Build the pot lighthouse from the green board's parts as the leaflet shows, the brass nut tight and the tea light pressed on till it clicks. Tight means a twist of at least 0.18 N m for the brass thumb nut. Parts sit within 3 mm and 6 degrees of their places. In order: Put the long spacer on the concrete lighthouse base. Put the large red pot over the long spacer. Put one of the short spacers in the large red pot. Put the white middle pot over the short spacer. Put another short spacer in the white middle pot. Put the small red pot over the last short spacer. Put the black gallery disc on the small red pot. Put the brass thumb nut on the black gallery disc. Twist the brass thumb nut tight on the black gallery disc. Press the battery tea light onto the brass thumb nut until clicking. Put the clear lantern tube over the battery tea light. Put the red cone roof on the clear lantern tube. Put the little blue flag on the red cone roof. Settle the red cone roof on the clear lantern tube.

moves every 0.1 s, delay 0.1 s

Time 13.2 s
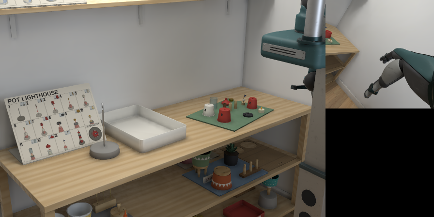C519 R672642683523588540552454572096t515488623i521606624m504606625e683546692

hold
Rm500498500
Ri498500500m500481499
Ri496500500m500456485
Ri495500500m501444462
Ri496500500m502456456
Rm502480467
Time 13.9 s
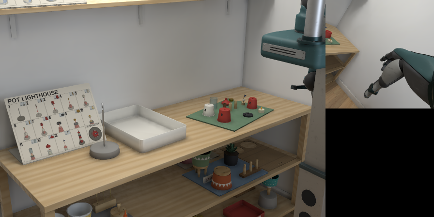C519 R672642683523589540552454572074t515488623i517605624m505549593e683546692

Rm501495485
Rm501498493
Rm500500495
R498498503500499500500
R494496507500496500500
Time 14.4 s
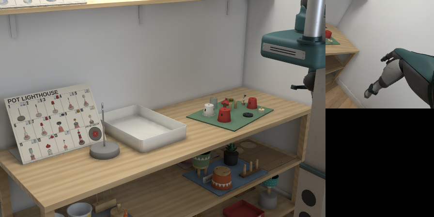C519 R672642684523589540552454572072t515488623i516605624m506544575e683545693

R488493513500493500500
R482489520500490500500
R476485527500487500500
R471483532500485500500
R469481535500485500500
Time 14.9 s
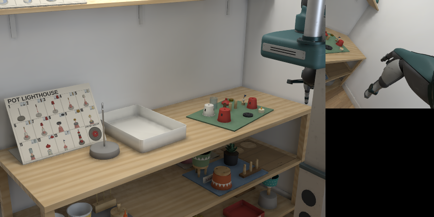C519 R661635696515589544536454581072t515488623i516605624m506544574e668534701

R468480535500485500500
R467480535500486500500
R467481536500487501500
R467480536500488500500
R466479535500488499500
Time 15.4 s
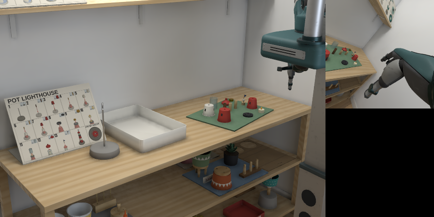C519 R644625716503589546514454588072t515488623i516605624m506544574e647511704

R465479533499488499500
R464478531498488498500t500501501i500498501
R463477530497488496500t500512501i500483501
R462476529497487494500t500513501i500484501
R462476525496486492500t500513501i500487500
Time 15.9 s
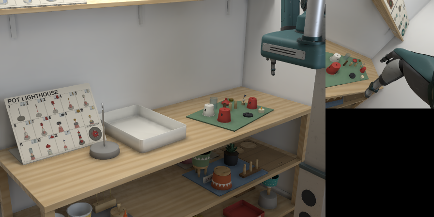C519 R625613733499590543490458590057t515495625i516591626m506544574e631489695

R463477521496486491500t500508500i500489500
R465478517496486491500t500505498i500487500
R467480513496487490500t500509499i500487500
R470482510497487489500t500511500i500488500
R473483508498487489500t500512500i500495500
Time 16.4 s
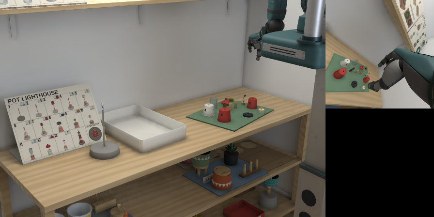C519 R607602742507593536460469586035t515510624i516575625m506544574e623474683

R475484506498487489500t500512500i500496500
R476485505498487489500t500510500i500497500
R476486504499487489500t500501500i500496500
R476486504500486489500t501510498i501485497m500500498
R477486504501486489500t500502499i500497499m500499500
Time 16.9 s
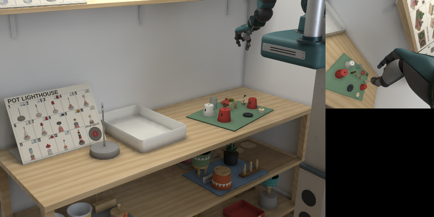C519 R595593745518591537434483573019t515521624i516567625m506544574e619468675

R477486504501486489500t501514497i501488497m500500498
R477486503501487490500t500499501i499507502m500500501
R477486503502487490500
R479487503502488491500t499495502
R482490502502490493500
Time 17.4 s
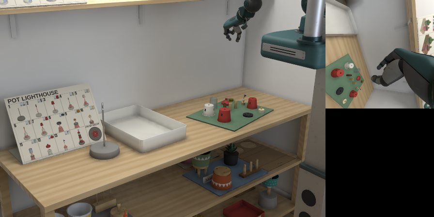C519 R584586748525586545416496554016t516525624i516568626m506544574e615465669

R486492502502492495500
R491494501502495496500
R495497500501497498500
hold
hold
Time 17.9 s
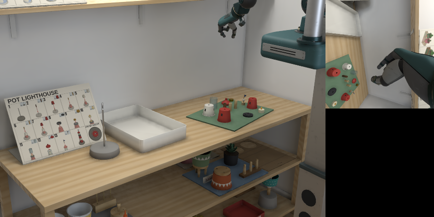C519 R579583749526583550411500546017t515524625i515569626m506544574e614464668

hold
B500500495
B500500482
R501500501 B500500465
B500500450
R501500501 B500500440
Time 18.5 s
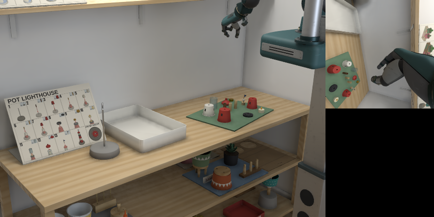C519 R590583753530583548415500553017t515524625i515569626m506544574e620464671

B500500435
B500500436
B500500441
B500500452
B500500466
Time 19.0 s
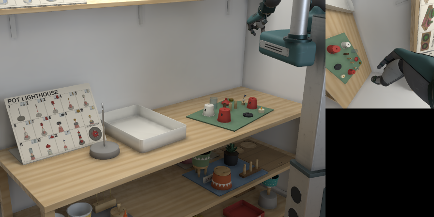C519 R625583762540583539430500571017t515524625i515569626m506544574e634464675

B500500484
R499500500 B505500499
B516500510
B530500517
R499502504 B543501524
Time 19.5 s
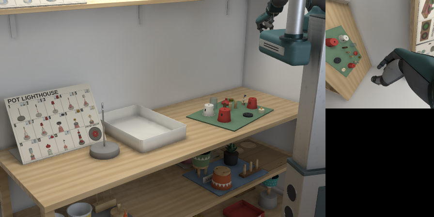C519 R628583766541583539432499573017t515524625i515569626m506544574e633464681

B553501530
B558502531
R499500500 B559502532
B557502530
B551501526
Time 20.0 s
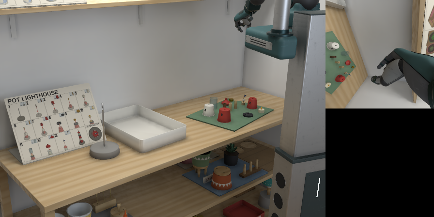C519 R601583793536583543424500565017t515524625i515569626m506544574e616464709

B541501521
B528501516
R502498497 B514500508
hold
hold
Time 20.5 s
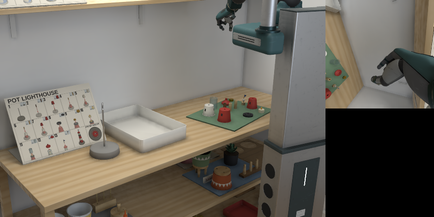C519 R586583806534583545420500560017t515524625i515569626m506544574e608464720

hold
hold
hold
R500501500
R501503499e500504500
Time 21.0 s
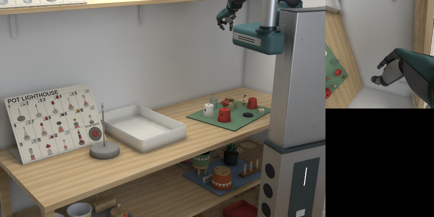C519 R586583805533583545420500560017t515524625i515569626m506544574e608464720

R501507500e500508499
R500511500e500511499
R500514500e500514500
R500517500e500517500
R500520500e500520501
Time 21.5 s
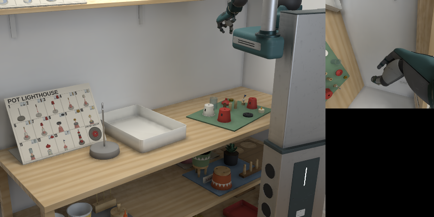C519 R587589805533583545420500560017t515524625i515569626m506544574e608471720

R500523500e499522502
R500525500e499523503
R500523500e499522502
R500520500e500520500
R500520500e500520500
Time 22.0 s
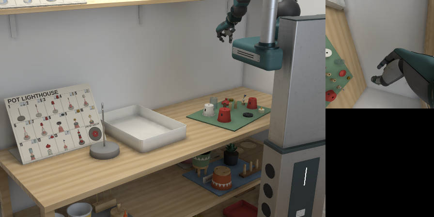C519 R586602805533583545420500560017t515524625i515569626m506544574e608483721

R500521500e500521500
R500521500e500521500
R500521500e500521500
R500519500e500520499
R500520500e500520499
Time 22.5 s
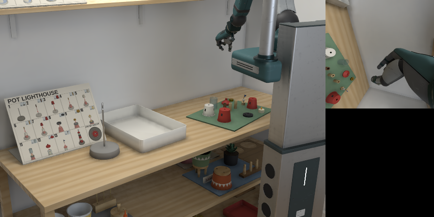C519 R586613805533583545420500560017t515524625i515569626m506544574e608494721

R500521500e500521500
R500521500e500521500
R500520500e500520499
R500521500e500521500
R500521500e500521500
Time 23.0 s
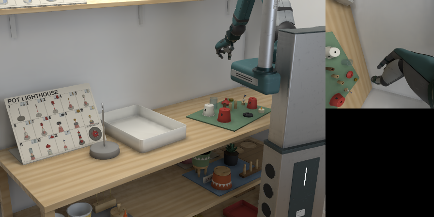C519 R586625805533583545420500560017t515524625i515569626m506544574e608506721

R500521500e500521500
R500520500e500520500
R500520499e500520500
R500519500e500520499
R500521500e500521500
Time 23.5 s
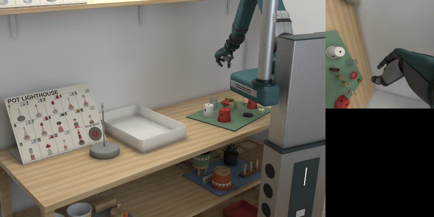C519 R586636805533583545420500560017t515524625i515569626m506544574e608517721

R500520500e500520500
R500521500e500520501
R500520500e500520500
R500520500e500520500
R500519500e500519499
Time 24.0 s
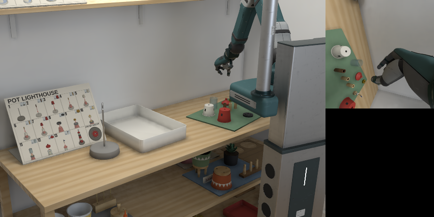C519 R586646805533583545420500560017t515524625i515569626m506544574e608526721

R500519500e500520499
R500521500e500521500
R500521500e500521500
R500520500e500520500
R500519500e500520500
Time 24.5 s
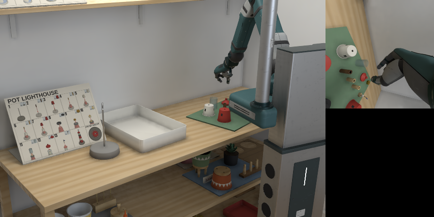C519 R586658805533583545420500560017t515524625i515569626m506544574e608540721

R500520500e500520500
R500520500e500520500
R500520500e500520500
R500519500e500520499
R500517500e501519498
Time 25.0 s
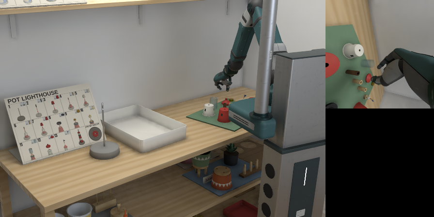C519 R586669805533583545420500560017t515524625i515569626m506544574e608551721

R500514500e501517496
R501511500e501513497
R500507500e500508499
R500504500
hold
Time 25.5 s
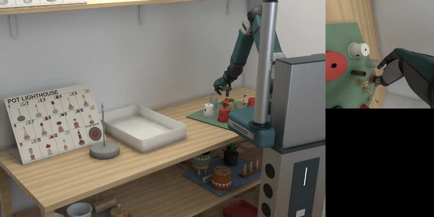C519 R586675805533583545420500560017t515524625i515569626m506544574e608556720

hold
R500500500
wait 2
R500504500
R500511500
R501520501
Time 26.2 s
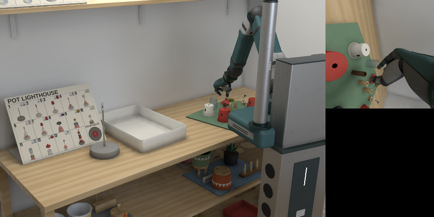C519 R586677805533583545420500560017t515524625i515569626m506544574e608558721

R502527502
R504527504500501500500
R506523506500502500500
R506518507
R504513505500501500500
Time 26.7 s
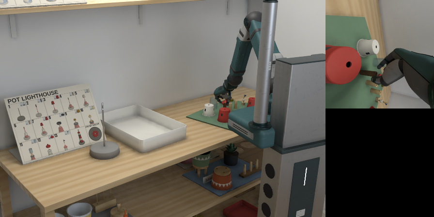C519 R588690807534583544421500561017t515524625i515569626m506544574e606566731

R502508503
hold
hold
Rt500507500i500494500
hold
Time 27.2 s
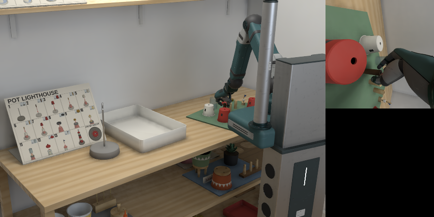C519 R589692808535583544422500562015t515525625i515568626m506544574e606568732

Ri500493500
Rt500505500i500493500
Rt500505500i501493500
Rt500501499i500497499
Rt500505498i501494497m500500499
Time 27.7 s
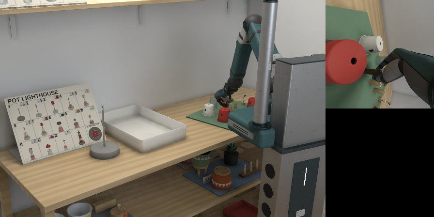C519 R589692808535583544422500562006t515531625i516561627m506544574e606568732

Rt501510497i502490496m500500497
Rt501511497
Rm500500497
Ri501491497m500500497
Rt501509497m500500497
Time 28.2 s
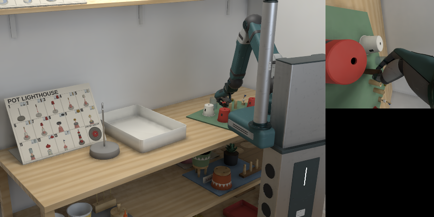C519 R589692808535583544422500562005t515532624i516560625m506544570e606568732

Rm500500497
hold
Rm500500497
R501499500
R501494500
